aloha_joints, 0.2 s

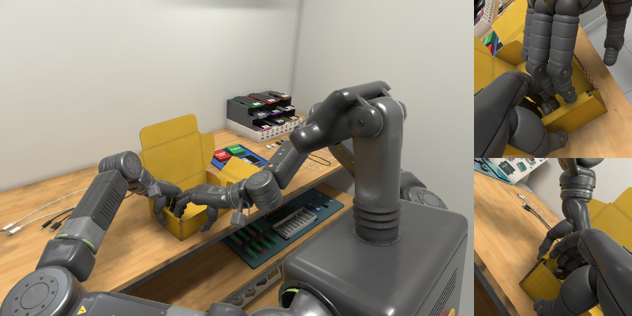R joints 123 18 -103 125 33 -67 98, 480 90 887, 39 24 -89, 77 45 45, 59, tips 15 10 124, 21 86 125, 4 83 125, -13 83 122, -27 86 109. L joints 100 39 -74 87 108 -74 -37, 556 111 856, -1 1 -100, -11 99 1, 31, tips 15 -24 124, 21 -70 125, 4 -69 125, -13 -68 122, -28 -70 109. Torso joints 133. Base. Camera -29 392 1384, 66 -59 -47, -66 -75 3
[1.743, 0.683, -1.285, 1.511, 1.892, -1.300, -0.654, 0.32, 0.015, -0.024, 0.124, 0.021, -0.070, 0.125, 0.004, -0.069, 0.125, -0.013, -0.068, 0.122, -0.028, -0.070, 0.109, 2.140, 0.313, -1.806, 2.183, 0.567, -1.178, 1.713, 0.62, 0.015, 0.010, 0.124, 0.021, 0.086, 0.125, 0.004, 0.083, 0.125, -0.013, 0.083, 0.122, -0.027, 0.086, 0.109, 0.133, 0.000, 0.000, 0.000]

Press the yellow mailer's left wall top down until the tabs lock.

[1.746, 0.681, -1.284, 1.503, 1.894, -1.304, -0.659, 0.01, 0.018, -0.050, 0.116, 0.020, -0.057, 0.122, 0.004, -0.064, 0.123, -0.013, -0.065, 0.122, -0.028, -0.068, 0.109, 2.137, 0.304, -1.818, 2.164, 0.608, -1.168, 1.695, 0.46, 0.015, 0.010, 0.124, 0.020, 0.071, 0.125, 0.004, 0.083, 0.125, -0.013, 0.084, 0.122, -0.028, 0.086, 0.109, 0.133, 0.000, 0.000, 0.000]
